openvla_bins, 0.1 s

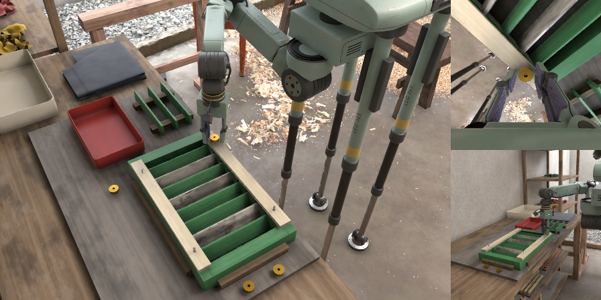R -32 -43 1288, 0 71 71, -98 -15 15, 35. Base. Camera 981, 0 -71 -71

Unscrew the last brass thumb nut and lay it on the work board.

128 128 128 128 160 160 75 128 128 128
